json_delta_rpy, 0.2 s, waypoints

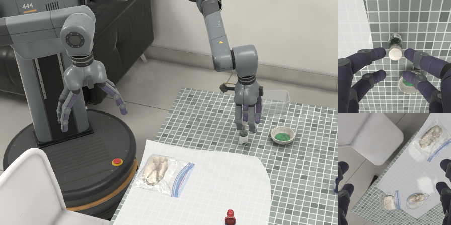R 670 17 359, 0 0 -100, 0 100 0, 151, tips 22 -87 176, 22 87 176, -22 87 176, -22 -87 176. L 621 558 97, 5 6 -100, -74 67 0, 30, tips 22 25 175, 22 -24 176, -22 -24 176, -22 24 176. Camera 1962 -198 1325, -75 26 -61, 37 93 -6

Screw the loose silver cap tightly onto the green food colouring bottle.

{"right": {"position": {"x": 0.0, "y": 0.1, "z": 0.0}}, "left": {"position": {"x": -3.9, "y": 2.7, "z": -0.3}, "rotation": {"roll": 0.0, "pitch": 0.0, "yaw": 14.0}, "thumb": {"thumb_x": 0.0, "thumb_y": -0.2, "thumb_z": 0.0}, "index": {"index_x": 0.0, "index_y": 0.1, "index_z": -0.3}, "middle": {"middle_x": 0.0, "middle_y": 0.7, "middle_z": -0.1}, "ring": {"ring_x": 0.0, "ring_y": -0.7, "ring_z": 0.0}}}
